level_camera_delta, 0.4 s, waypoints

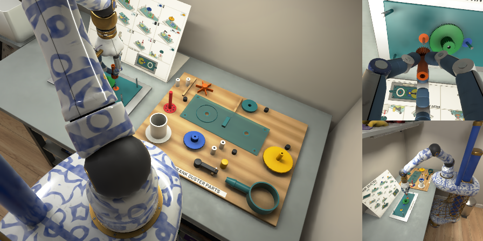R -190 675 732, 1 100 0, -61 1 79, 10, tips 0 -12 147, 11 6 147, -12 7 146. Base. Camera 785, 6 79 61, 100 -7 0

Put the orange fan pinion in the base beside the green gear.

R497517501500500500490t500504498i495497498m503498499 B500500500
